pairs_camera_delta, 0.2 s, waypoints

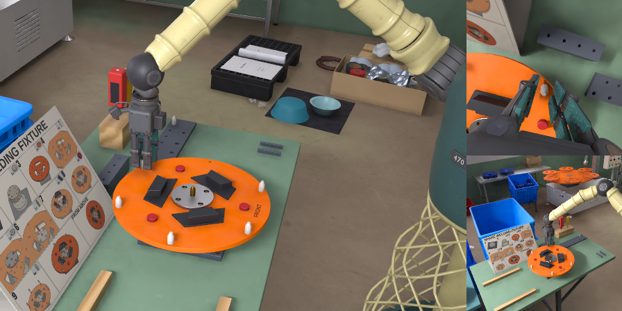R -221 5 1507, -8 86 51, 21 -48 85, 29. Base. Camera 911, 9 -86 -51

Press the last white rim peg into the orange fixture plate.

position x=+2 y=-20 z=-9 | base forward=+0 left=+0 turn_left=+0.0
